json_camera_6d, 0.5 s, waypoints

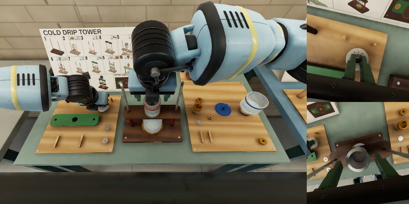R -3 -15 432, -1 34 94, 100 0 1, 73. L -236 11 637, 0 25 97, 100 -1 1, 11. Base. Head 0 55. Camera 569, 0 -57 -82
{"right": {"position": [-0.003, -0.015, 0.432], "rotation": [-0.007, -0.940, 0.342, 1.000, -0.004, 0.010], "gripper": 0.073}, "left": {"position": [-0.236, 0.011, 0.637], "rotation": [-0.011, -0.968, 0.250, 1.000, -0.009, 0.007], "gripper": 0.011}, "base": [0.000, 0.000, 0.000], "head": [-0.001, 0.960]}

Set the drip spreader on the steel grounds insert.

{"right": {"position": [0.042, -0.087, 0.432], "rotation": [-0.095, -0.911, 0.401, 0.995, -0.084, 0.045], "gripper": 0.073}, "left": {"position": [-0.197, -0.047, 0.555], "rotation": [-0.005, -0.966, 0.260, 1.000, -0.006, -0.005], "gripper": 0.000}, "base": [0.000, 0.000, 0.000], "head": [-0.001, 0.960]}
